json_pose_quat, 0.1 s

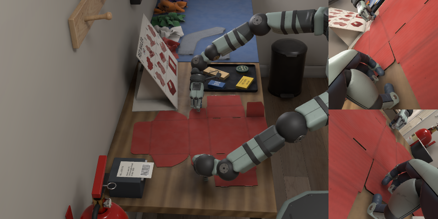R 591 -187 1, 0 20 -98, 17 97 20, 11, tips 14 22 90, 15 56 91, 5 36 63, -8 34 55. L 587 201 0, 0 -20 -98, -17 97 -20, 10, tips 15 -24 90, 14 -56 91, 5 -37 63, -9 -34 55. Base. Camera 633 1405 1105, 5 -82 -57, -100 -3 -5
{"right": {"position": [0.591, -0.187, 0.001], "rotation": [0.007, -0.085, -0.991, -0.100], "gripper": 0.011, "thumb": [0.014, 0.022, 0.090], "index": [0.015, 0.056, 0.091], "middle": [0.005, 0.036, 0.063], "ring": [-0.008, 0.034, 0.055]}, "left": {"position": [0.587, 0.201, 0.000], "rotation": [0.009, 0.084, -0.991, 0.100], "gripper": 0.010, "thumb": [0.015, -0.024, 0.090], "index": [0.014, -0.056, 0.091], "middle": [0.005, -0.037, 0.063], "ring": [-0.009, -0.034, 0.055]}, "base": [0.000, 0.000, 0.000]}

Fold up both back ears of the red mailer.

{"right": {"position": [0.590, -0.171, 0.000], "rotation": [0.008, -0.085, -0.991, -0.101], "gripper": 0.012, "thumb": [0.015, 0.021, 0.091], "middle": [0.005, 0.037, 0.063]}, "left": {"position": [0.587, 0.195, 0.000], "rotation": [0.009, 0.082, -0.991, 0.103], "gripper": 0.012, "thumb": [0.015, -0.022, 0.091], "middle": [0.005, -0.037, 0.062], "ring": [-0.008, -0.034, 0.055]}}
